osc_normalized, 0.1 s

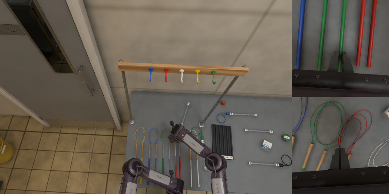R 607 -108 53, 0 0 -100, 45 -90 0, 1. L 342 -54 15, 37 -3 -93, -7 -100 0, 9. Base. Camera 215 118 1533, 45 -2 -89, -3 -100 0

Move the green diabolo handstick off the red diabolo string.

[0.000, 0.000, 0.000, 0.000, 0.000, 0.000, 1.00, 0.017, 0.011, 0.037, 0.002, 0.028, -0.021, 1.00, 0.000, 0.000, 0.000]
